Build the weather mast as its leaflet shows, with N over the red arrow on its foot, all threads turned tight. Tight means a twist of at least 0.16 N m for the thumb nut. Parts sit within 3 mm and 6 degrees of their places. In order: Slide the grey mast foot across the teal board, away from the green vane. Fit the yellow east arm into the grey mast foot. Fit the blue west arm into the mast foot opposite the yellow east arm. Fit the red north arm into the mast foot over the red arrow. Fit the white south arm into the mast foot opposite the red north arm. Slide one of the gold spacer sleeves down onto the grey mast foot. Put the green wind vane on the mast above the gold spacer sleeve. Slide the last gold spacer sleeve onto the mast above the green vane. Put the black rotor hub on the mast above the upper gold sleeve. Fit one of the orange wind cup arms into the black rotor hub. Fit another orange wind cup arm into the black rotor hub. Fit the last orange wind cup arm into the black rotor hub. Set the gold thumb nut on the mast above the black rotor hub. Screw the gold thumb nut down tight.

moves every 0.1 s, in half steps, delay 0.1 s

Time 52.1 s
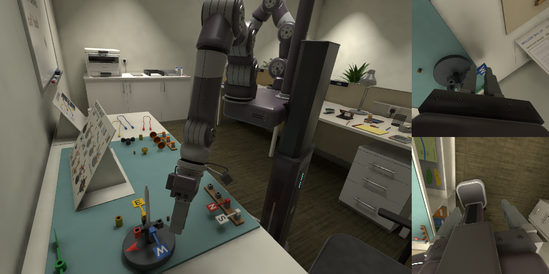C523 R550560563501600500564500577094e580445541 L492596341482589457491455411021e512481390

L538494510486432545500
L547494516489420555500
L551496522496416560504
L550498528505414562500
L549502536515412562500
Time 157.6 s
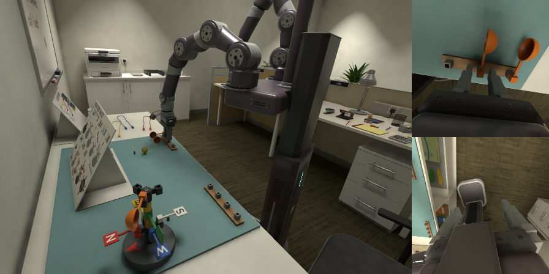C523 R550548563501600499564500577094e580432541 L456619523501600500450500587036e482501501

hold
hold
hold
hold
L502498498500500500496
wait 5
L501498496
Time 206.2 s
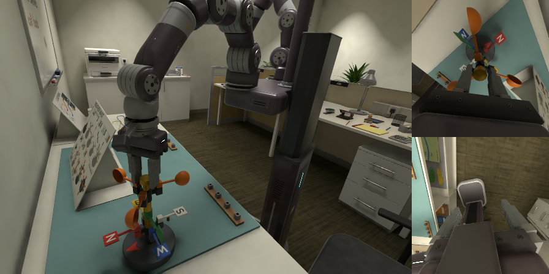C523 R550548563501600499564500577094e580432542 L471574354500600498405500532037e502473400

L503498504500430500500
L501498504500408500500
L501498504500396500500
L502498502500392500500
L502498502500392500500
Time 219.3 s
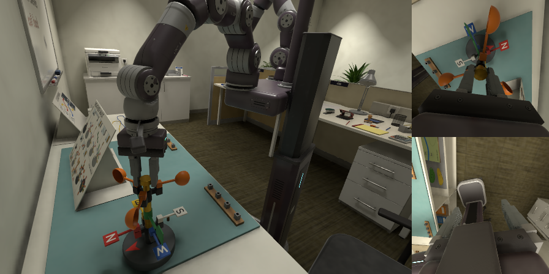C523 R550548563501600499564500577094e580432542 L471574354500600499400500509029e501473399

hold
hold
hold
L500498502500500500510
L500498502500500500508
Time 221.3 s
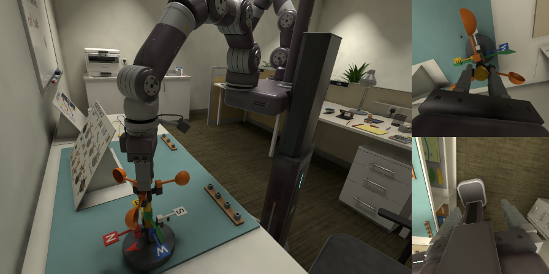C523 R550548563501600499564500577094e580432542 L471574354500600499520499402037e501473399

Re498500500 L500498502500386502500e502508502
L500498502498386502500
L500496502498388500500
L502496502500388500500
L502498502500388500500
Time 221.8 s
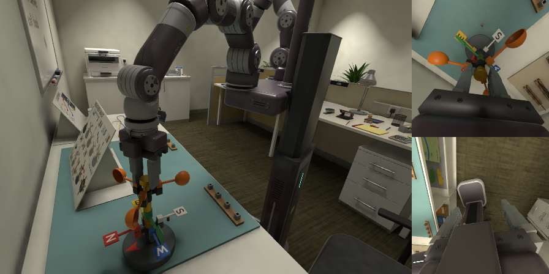C523 R550548563501600500564500577094e580431542 L471574354500600499595499468037e501473400

L500498500498386502500
L500498502498386502500
L502498502498386500500
L502498502500388500500
L500498502500394502500
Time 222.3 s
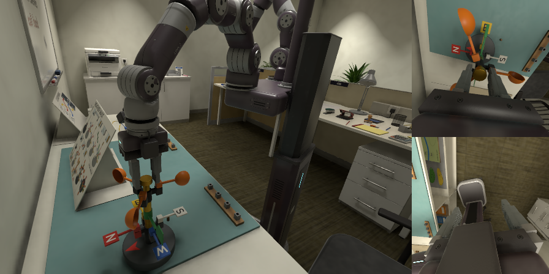C523 R550548563501600499564500577094e580431542 L471574354500600499576500565037e501473400

L500498502498404502500
L500498502498430500484
L500498502500466500500
hold
L503498504
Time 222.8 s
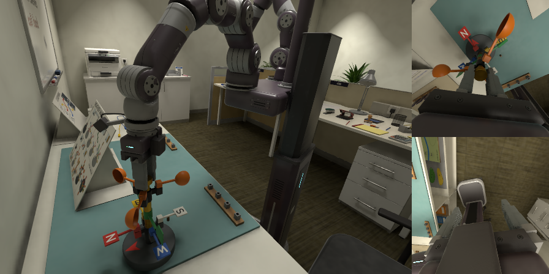C523 R550548563501600500564500577094e580431542 L471574354500600499524501597029e501473399

hold
hold
L503498504500536500490
L503498504500572500500
L503498504500598500500
L503498504500610498500
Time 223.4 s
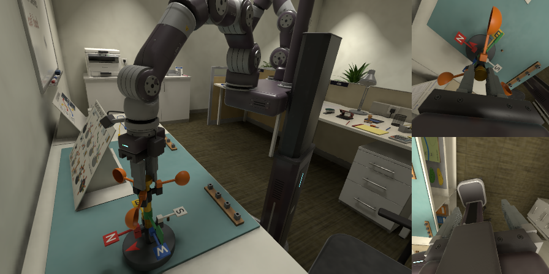C523 R550548563501600499564500577094e580431542 L471574354500600499555501584028e501473399

L503498504502614498500
L503498504502616498500
L503498504502614498500
L502498502502614498500
L502498502502612498500
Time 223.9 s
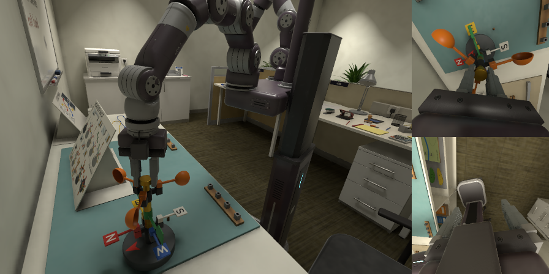C523 R550548563501600499564500577094e580431542 L471574354499600499600501495028e501473399

L500498502500614498500
L500498502500614498500
L500498502500616498500
L501498504500614498500
L501498504500614498500
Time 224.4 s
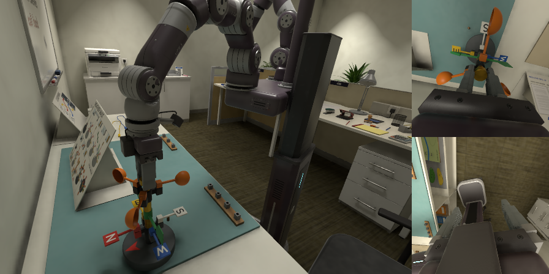C523 R550548563501600500564500577094e580431542 L471574354499600499546500411028e501473399

L501498504500614498500
L501498504500614498500
L501498504500614498500
L501498504500616498500
L501498504500614500500
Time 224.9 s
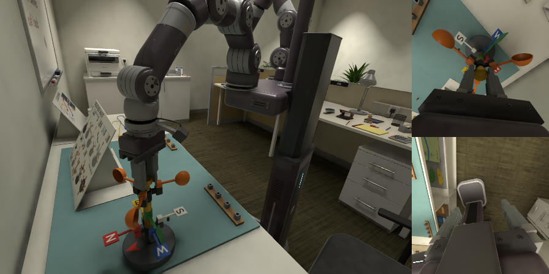C523 R550548563501600500564500577094e580431542 L471574354500600499446499416028e501473399

L501498504500610500500
L501498504500598500500
L501498504502582500500
L501498506502562498500
L501498504500544498500
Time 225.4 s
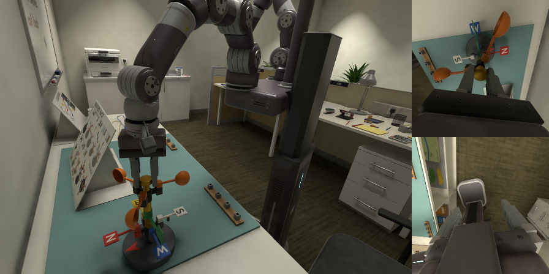C523 R550548563501600499564500577094e580431542 L471574354500600499400500490029e501473399

L500498502500524500500
hold
hold
L500498502500502500517
hold
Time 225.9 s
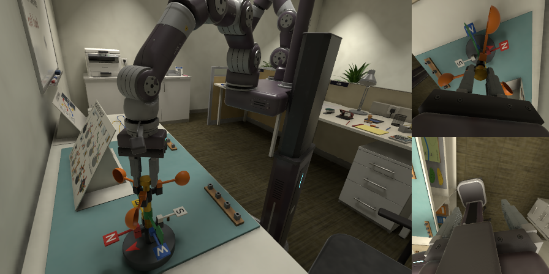C523 R550548563501600499564500577094e580431542 L471574354500600499400500500028e501473399

hold
hold
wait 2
L502472502
L503446504498500500508
L511426514491500506500
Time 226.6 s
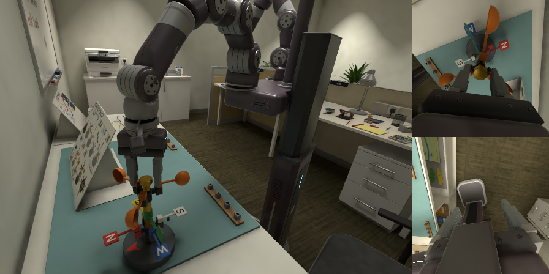C523 R550548563501600500564500577094e580431542 L471571354500600499400500501048e502469401

L520420531484500511520
Re498500500 L534422553473500519500e558408587
L547434573464500527514
L550450578462500527500
L547462571465500522506
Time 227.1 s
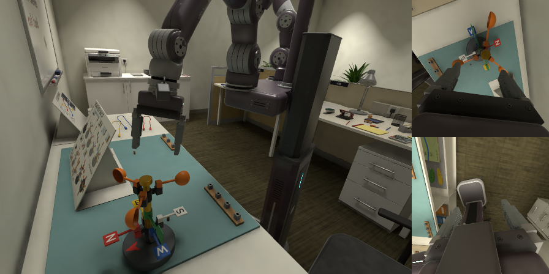C523 R550548563501600500564500577094e580431542 L478554364487597480401487502088e514451418

L534478553475500517500
L523488537484500511500
L511496518
L505498505498500500500
hold
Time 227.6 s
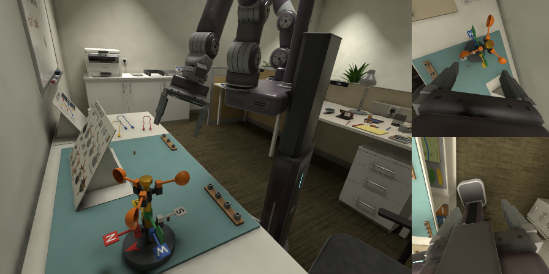C523 R550548563501600499564500577094e580431542 L486548376473588460404474506094e524443435

hold
hold
hold
hold
hold
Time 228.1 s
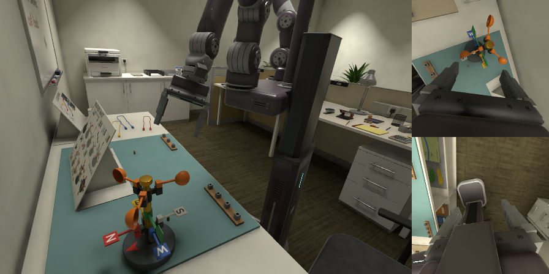C523 R550548563501600499564500577094e580431542 L486548376474588460404474506094e525443435

hold
hold
hold
hold
hold
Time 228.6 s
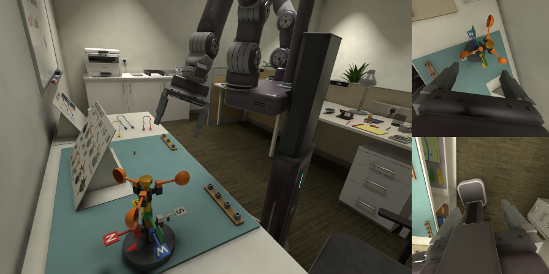C523 R550548563501600499564500577094e580431542 L486548376474588460404474506094e525443435

done
